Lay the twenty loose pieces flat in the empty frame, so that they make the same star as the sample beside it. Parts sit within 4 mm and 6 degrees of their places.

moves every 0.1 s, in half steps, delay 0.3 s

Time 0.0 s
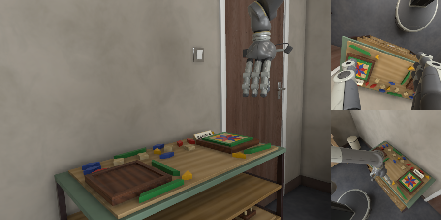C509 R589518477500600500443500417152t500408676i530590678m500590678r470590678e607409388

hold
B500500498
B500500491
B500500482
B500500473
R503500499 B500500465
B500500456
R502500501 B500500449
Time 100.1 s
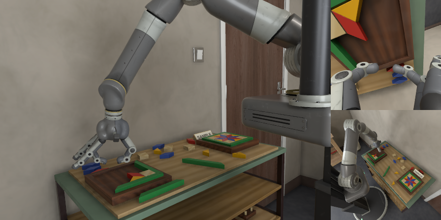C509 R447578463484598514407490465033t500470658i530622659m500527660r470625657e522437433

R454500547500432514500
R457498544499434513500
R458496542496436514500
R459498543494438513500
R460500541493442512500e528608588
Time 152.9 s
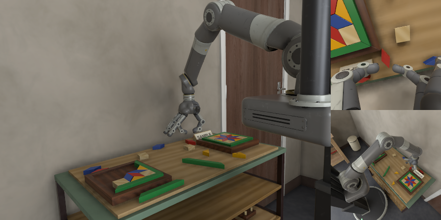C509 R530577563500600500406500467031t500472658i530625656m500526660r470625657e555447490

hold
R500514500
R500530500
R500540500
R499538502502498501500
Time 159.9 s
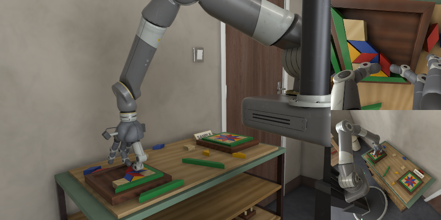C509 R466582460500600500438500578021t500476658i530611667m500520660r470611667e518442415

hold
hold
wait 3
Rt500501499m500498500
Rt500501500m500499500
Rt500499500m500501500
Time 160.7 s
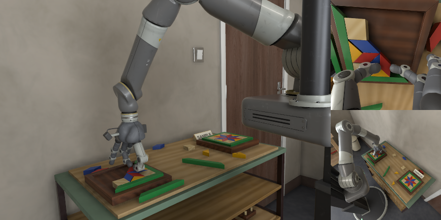C509 R467583460500600500438500578021t500476658i530611667m500520660r470611667e518441415

Rt500497500m500503500
Rt500495500m500504500
Rt500493500i500502498m500508500r500502498
Rt500488502i500508494m500510500r500508495
Rt500488502i500510492r500510492
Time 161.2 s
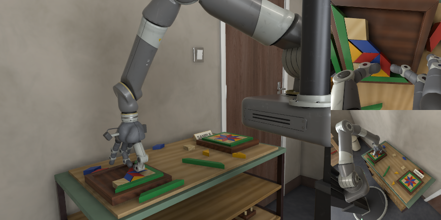C509 R467583460500600500438500578024t500474658i530611667m500522660r470611667e518441415

Rt500489502i500509493r500509493
Rt500492501i500506495r500505496
Rt500495500i500504497r500503497
Rt500498499r500504496
R502496504500502500500
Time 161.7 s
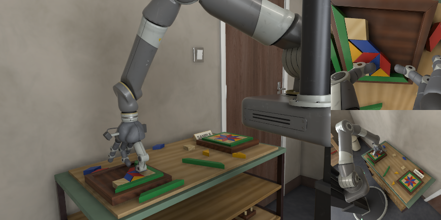C509 R467582460500600500438500578046t500462659i530621660m500532661r470619662e518441415

R502482515500508500500t500501500
R502474532502520501500t500504500
R504482547500540500500t500505500
R504492559500558500500t500505500
R504498573500572500500
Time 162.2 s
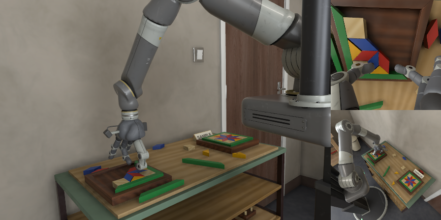C509 R468580462500600500442500581049t500460658i530624657m500532661r470624657e518441415

R504498580500578500500e479536515
R505498583502580501500
R504500580502580501500
R506500581500580500500
R506500581500580500500
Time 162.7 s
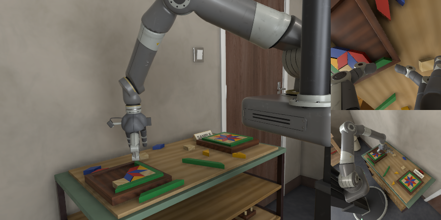C509 R469578481501600500501500600044t500465658i530624657m500532661r470624657e515446419

R505500579502580501500
R504498573502574501500e486546527
R504496566502564501500
R506496555502552501500
R505496545502536501500
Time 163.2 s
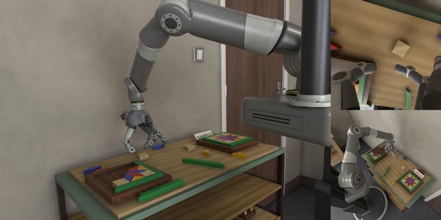C509 R470578503501600500571500570044t500465658i530624657m500532661r470624657e510458427

R503498530500520500500
R500500514500508500500
hold
hold
R500498500
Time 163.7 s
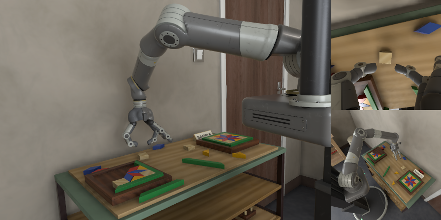C509 R471577515501600500592499540044t500465658i530624657m500532661r470624657e509466434

hold
hold
R500516500
R500532500
R499540502501500503500
R499538502501500503500
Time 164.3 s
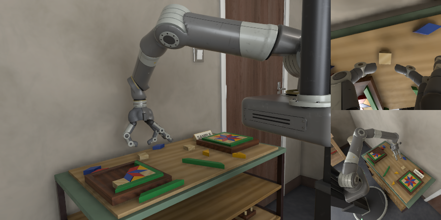C509 R471578515501600500592499540044t500465658i530624657m500532661r470624657e509466434

R501532498
R500524500
R500512500
hold
hold
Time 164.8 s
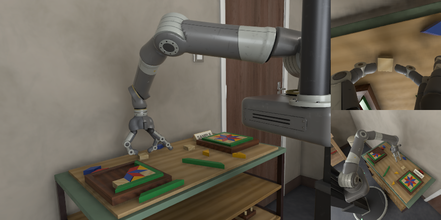C509 R471588515500600500592500540044t500465658i530624657m500532661r470624657e508471436

hold
hold
Rt500507500m500494500
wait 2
Rt500501500m500499499
Rt500500499i500498502m500497498r500498502
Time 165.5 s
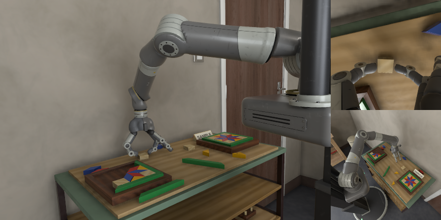C509 R471588515500600500592500540041t500466658i530624657m500531661r470624657e507472436

Ri500493506r500494505
Rt500501499i500493506m500497499r500493506
Ri500493505r500492506
Ri500495504r500492506
Rt500502499i500495504
R500490500i500495503r500496503
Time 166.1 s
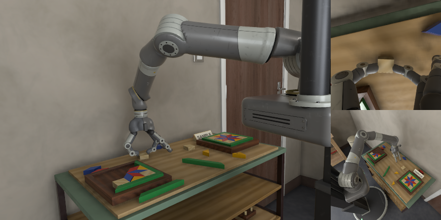C509 R471588515500600500592500540033t500470658i530618662m500527659r470619662e507472436

R500474500i500498502
R499454497i500499501
R500438493e504468482
R496446469498496499500i500503497
R489470430498488499500
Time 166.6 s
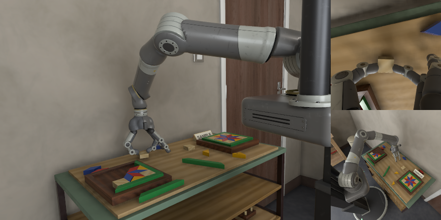C509 R471586515500600500592500540033t500470658i530612667m500527660r470611667e508471436

R484488403501484498500
R485496394501482498500
R486498397499482497500
R486500402499484497500
R487502410501484498500e509488435
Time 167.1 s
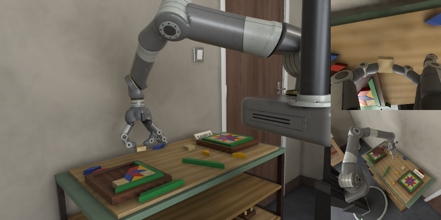C509 R469575502500600500589500547033t500470658i530611668m500527660r470611667e509461423

R489502423500486500500e509492444
R490504440498490499500
R494508456498494499500
R498508473
hold
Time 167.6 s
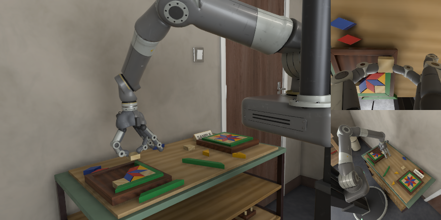C509 R465575476500600501580499560033t500470658i530611668m500527660r470611668e512455405

hold
R499500502
hold
hold
hold
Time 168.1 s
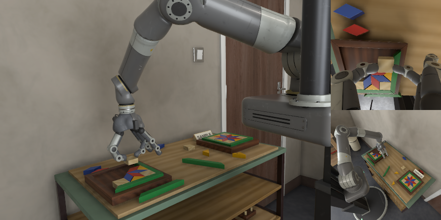C509 R464577470501600501579499562033t500470658i530611668m500527660r470611668e512455401

hold
R500502500
R501506498501500498500
R501510498
R498510499
R500510500
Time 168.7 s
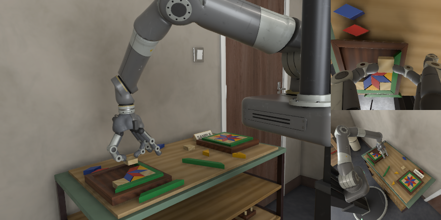C509 R464577469501600500579499562033t500470658i530611668m500527660r470611668e512455401

R500510500
R500510500
R500510500
R502512501
R502510501
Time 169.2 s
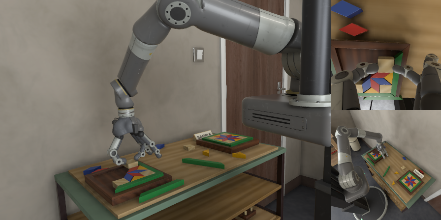C509 R464580469502600501579498562033t500470658i530611668m500527660r470611668e511458401

R503504499
R506500499
R507500497
R506502499
hold
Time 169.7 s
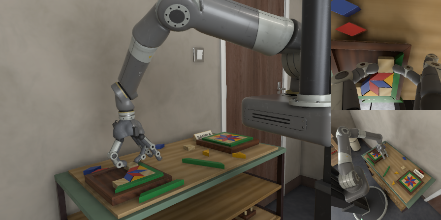C509 R464582469502600501579498562033t500470658i530611668m500527660r470611668e511459401

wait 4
Ri500504497m500498500
R501498498t500501500i500501499m500499500
Rt500499500i500501500m500501500
Rt500497500m500503500
Rt500495500m500505500
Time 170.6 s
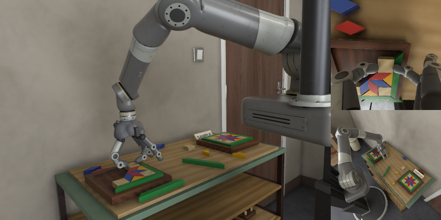C509 R465583469502600501579498562033t500470658i530611668m500527660r470611668e511459401

Ri500508494r500507495
Ri500510492m500503500r500510493
Ri500510492r500510492
Ri500507494r500507494
Ri500505496
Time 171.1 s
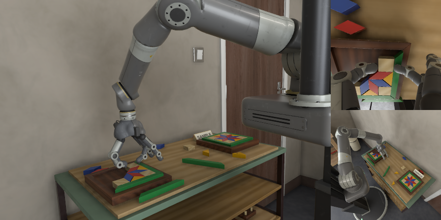C509 R465582469502600501579498562041t500467658i530612667m500531660r470612667e511458401

Ri500503497r500505496
hold
R499494502500498500500r500504496
R492482502500492500500
R486476503500480500500i500503497
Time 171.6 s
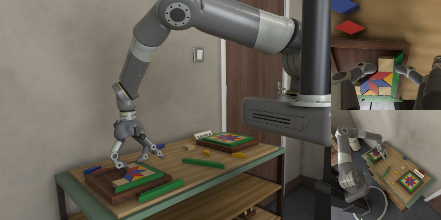C509 R465582469502600501579498562043t500465658i530624657m500532660r470621661e511458401

R483484504499464497500i500503497
R481494505500448496500i500503497
R478498505500434496500i500503497
R478498505500428496500i500503497e499496521
R479498503502426497500i500503497e499498516
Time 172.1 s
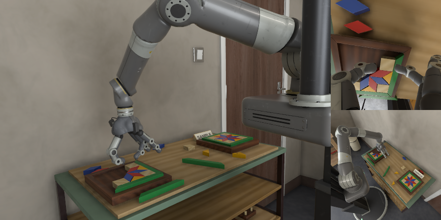C509 R463579469502600501568498573043t500465658i530619662m500532660r470625657e512456403

R477500502502424497500
R476498504504424498500i500505496
R477496507504426498500
R479498503504424498500i500505496
R477500502506424499500i500505496
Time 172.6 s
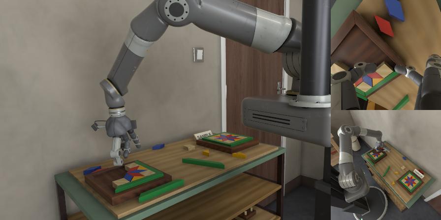C509 R456579470505600505505495600043t500465658i530616665m500532660r470625657e511455409

R476498504506426499500i500504496
R478498505506426499500e505488519
R481500505504424500500i500504496e505486522
R479498503503424502500i500503497
R478498505503426502500
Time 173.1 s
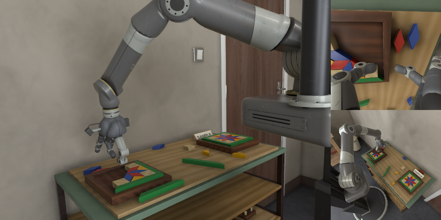C509 R450578472501599512437491577044t500465658i530621660m500532660r470625657e513451415

R480498506505426503500
R478498505504424505500i500503497
R480498506502424504500
R479498508502426504500i500503497
R477498507501426506500i500503497
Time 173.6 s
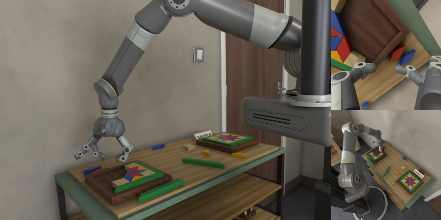C509 R443578473490599513402488514044t500465658i530620661m500532660r470625657e515447424

R477498507501424506500i500503497e516504569
R479500508500424504500i500503497e516510569
R479500508499424506500e516518573
R479498508499424506500i500505496
R477498507497426505500i500506495
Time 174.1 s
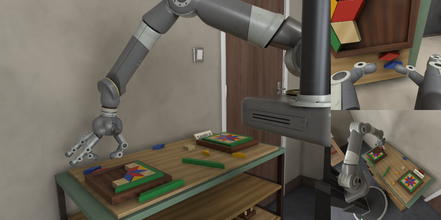C509 R437577475480598504418485444044t500465658i530617664m500532660r470625657e519445441

R476500509497426505500i500505496
R476500509497426505500i500505496
R477500507495430504500i500505496
R480500506496440502500i500505496
R482502506498452503500
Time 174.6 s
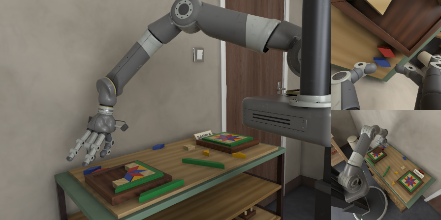C509 R430577477478597487477482404044t500465658i530619662m500532660r470625657e522454460

R483504504498466503500
R486506503497480501500i500502498
R493504500500490500500
hold
hold
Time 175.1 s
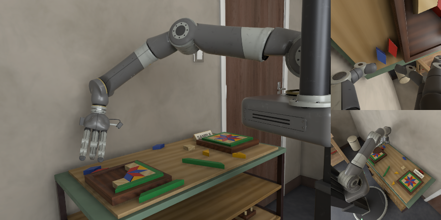C509 R425577478486596475529479406044t500465658i530623659m500532660r470625657e520470466

hold
R499500502
hold
hold
R500516500t500504500i500502498m500497500
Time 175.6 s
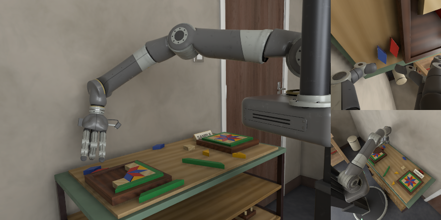C509 R424578478487596474533479408044t500465658i530623659m500532660r470625657e519473466

R499528502t500506500m500495500
R500522500t500506500m500495500
R500506500t500502500i500502498m500499500
Rt500501500i500501499m500497499r500497503
R500502500t500501500i500503498m500498500r500500501
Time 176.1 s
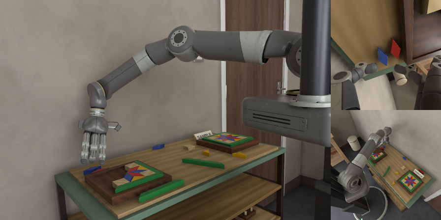C509 R424581478487596474533479408039t500468658i530623659m500530660r470625657e518476466

R500518500t500500499i500502498m500497499r500499501
R500532500498502499500t500501499i500499501m500497499r500496503
R499534502t500501500i500501499m500499500r500500499
R499526502t500501500i500497502m500498500r500501499
R500512500i500501499m500500501r500507494
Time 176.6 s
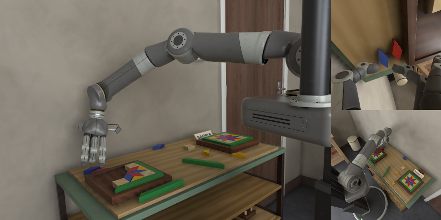C509 R424584478487596474533479408031t500471658i530623658m500526660r470624658e518477466

Rt500501501i500505496m500501501r500505496
Ri500503497r500505496
Ri500504497r500503497
hold
Rr500503497
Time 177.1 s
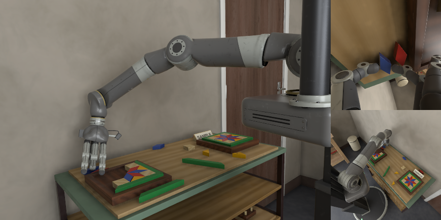C509 R424589478487596473532479408029t500472657i530621660m500524660r470622660e517482466

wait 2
Rt500505500m500495500r500503497
hold
Rt500505500m500495500
Rt500499499m500499499
Rt500500498i500497503m500496498r500501499
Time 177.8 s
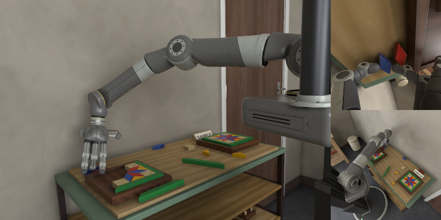C509 R424589479487596474532479408028t500473658i530624657m500524660r470622659e517482466

Ri500493506m500497498r500499501
Rt500501499m500497499r500498502
Ri500494505r500498502
Rt500502500i500495504
Ri500495503r500498501
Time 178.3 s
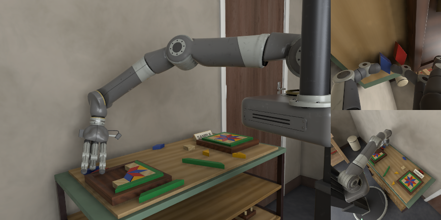C509 R424589478487596473532479408023t500475657i530622660m500521660r470620661e517482466

R500490500i500498502
R500470500i500498502
R504448498502502501500
R509434496502510501500i500502498m500497499r500505497
R516446493500528500500
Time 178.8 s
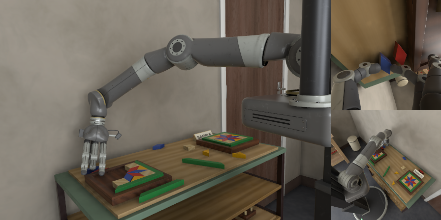C509 R424588478487596473532479408022t500475658i530614666m500521660r470614666e517482466

R518474490498554499500e519418488
R521494489498572499500r500500499
R519498488500576500500r500497502
R519498488500578500500r500495503
R521498489501578498500
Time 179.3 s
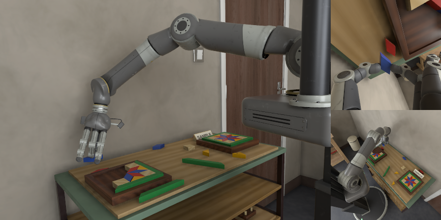C509 R426576477481596478510479403022t500475658i530612667m500521660r470616665e522463465

R520500487501578498500
R518500485500578500500
R517500487500578500500
R516498489501578498500e476488391
R517498487501578498500e474500383
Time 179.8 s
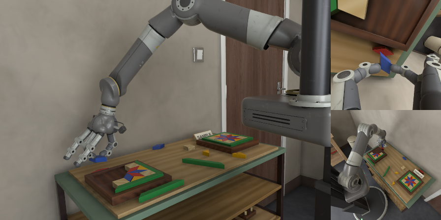C509 R432576474471596496441479422022t500475658i530612668m500521660r470611667e523446452

R516500486501578498500
R517502487501576498500
R515500488501576498500
R515500488501578498500
R515500488501578498500
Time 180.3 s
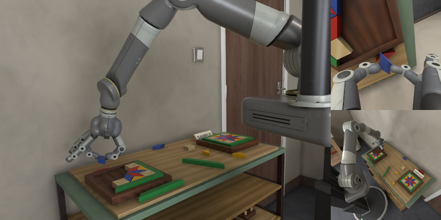C509 R437576472476596516404479484022t500475658i530612668m500521660r470610667e517443425

R515502488501578498500
R515502488501578498500
R515500488501576498500
R515500491499576497500
R516502493498578499500e485554491
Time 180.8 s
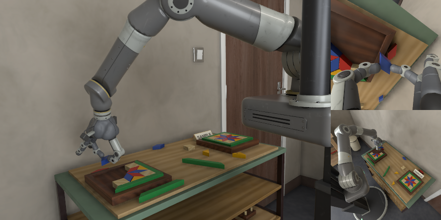C509 R441576469494596528419479555022t500475658i530612668m500521660r470610667e512454403

R516502493500578500500
R517500492500576500500
R518500494500576500500
R517500496498578499500
R516500493498578499500
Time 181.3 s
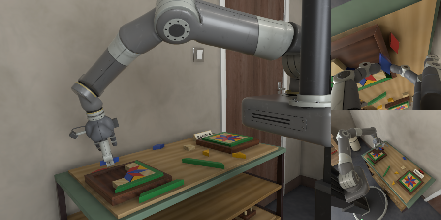C509 R446576466515596524478480596022t500475658i530612668m500521660r470610667e509468397

R518500494499576502500
R519500493499576502500
R519500495500578500500e494518513
R519502495498578499500
R519500493497576501500
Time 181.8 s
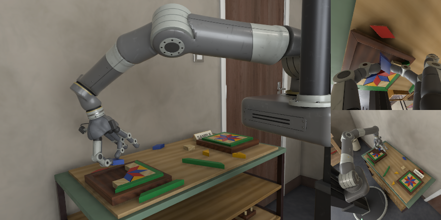C509 R451576464526596507549480585022t500475658i530612668m500521660r470610667e506475403

R519498493499574502500
R519500493500570500500
R515500495500560500500
R515502495500546500500e501504487
R516504493500532500500e501508484
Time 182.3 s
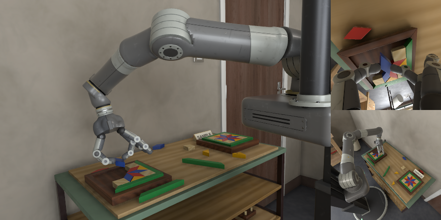C509 R456576461523596487594481528022t500475658i530612668m500521660r470610667e506476404

R513506494498518499500
hold
R501502503500502500500
hold
hold
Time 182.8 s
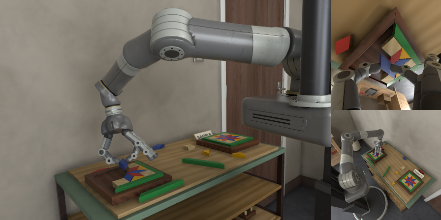C509 R459577459516596478598481489022t500475658i530612668m500521660r470610667e506477401

hold
hold
hold
R502500501496498502500
R501504506491492506500
R499508509489490510500
